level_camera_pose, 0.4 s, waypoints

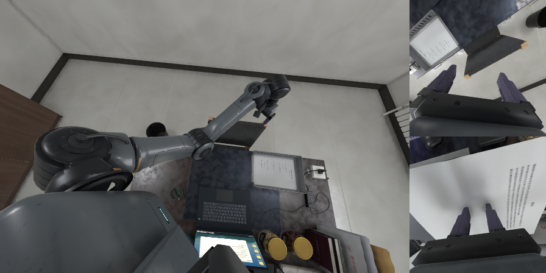R 556 739 -526, -2 99 -17, 12 17 98, 36. L 263 605 346, 0 100 0, -65 0 76, 94. Base. Head 50 69. Camera 1796, 0 93 36, 100 0 0
R639685118498599483512517598036 L566651336500600500435500576094 B500500500 E500500

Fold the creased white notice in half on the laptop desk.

R639688119495589456511545589036 L566651337
